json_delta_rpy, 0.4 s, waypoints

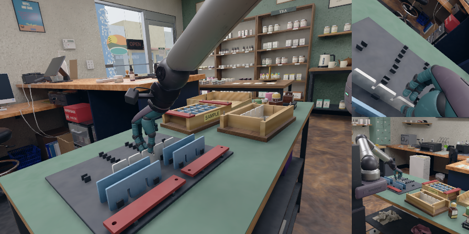R 585 280 68, 0 0 -100, 100 -6 0, 14, tips 15 32 125, 24 61 126, 6 62 125, -10 40 66, -22 39 60. Base. Camera 178 621 291, 62 -74 -26, -78 -63 -8

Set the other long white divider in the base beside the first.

{"arm": {"position": {"x": -0.6, "y": 0.1, "z": -15.9}, "rotation": {"roll": -0.1, "pitch": 0.1, "yaw": 0.1}, "grip": 0.14, "thumb": {"thumb_x": 0.0, "thumb_y": 0.1, "thumb_z": 0.0}, "index": {"index_x": 0.0, "index_y": -0.1, "index_z": 0.0}, "middle": {"middle_x": -0.2, "middle_y": 0.6, "middle_z": 0.0}, "ring": {"ring_x": -0.1, "ring_y": 0.2, "ring_z": 0.0}, "little": {"little_x": 0.2, "little_y": 0.0, "little_z": -0.1}}, "base": {"forward": 0.1, "left": 0.0, "turn_left": 0.0}}
